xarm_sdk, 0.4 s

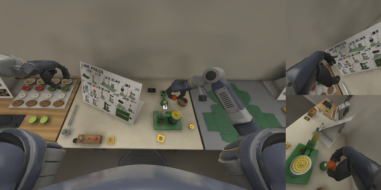R 427 -185 160, 1 -1 -100, 27 96 0, 29, tips 16 23 124, 23 66 125, 6 68 125, -10 43 56, -22 42 51. L 401 360 334, 0 0 -100, -99 17 0, 42, tips 15 -19 124, 24 -75 125, 6 -75 125, -10 -41 66, -22 -39 60. Base. Head 0 58. Camera 102 1 700, 53 0 -85, 0 -100 0
right.set_servo_cartesian([426.7, -185.4, 160.4, -179.8, 0.8, 164.1])
right.set_gripper_position(253)
right.move_thumb(15.6, 23.3, 124.3)
right.move_index(23.4, 66.1, 124.9)
right.move_middle(5.8, 67.7, 124.9)
right.move_ring(-10.4, 42.9, 55.6)
right.move_little(-22.1, 41.9, 50.7)
left.set_servo_cartesian([400.7, 360.3, 334.1, 179.9, -0.3, -99.9])
left.set_gripper_position(370)
left.move_thumb(15.3, -18.5, 124.3)
left.move_index(24.2, -75.3, 125.0)
left.move_middle(6.5, -75.4, 125.3)
left.move_ring(-10.1, -40.5, 66.1)
left.move_little(-21.5, -38.7, 59.8)
base.move(0.0, 0.0, 0.0)
head.move(0.0, 57.9)

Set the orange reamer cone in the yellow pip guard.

right.set_servo_cartesian([342.9, -193.6, 158.7, -179.6, 0.3, 177.4])
right.set_gripper_position(122)
right.move_thumb(15.6, 38.1, 120.4)
right.move_index(22.7, 60.3, 123.4)
right.move_middle(5.6, 60.0, 122.2)
right.move_ring(-10.7, 43.2, 55.4)
right.move_little(-21.7, 41.8, 50.6)
left.set_servo_cartesian([400.6, 360.3, 333.9, 179.9, -0.2, -99.9])
left.set_gripper_position(369)
left.move_thumb(15.3, -18.6, 124.3)
left.move_index(24.1, -74.6, 124.9)
left.move_ring(-10.1, -40.5, 65.9)
left.move_little(-21.0, -38.7, 59.4)
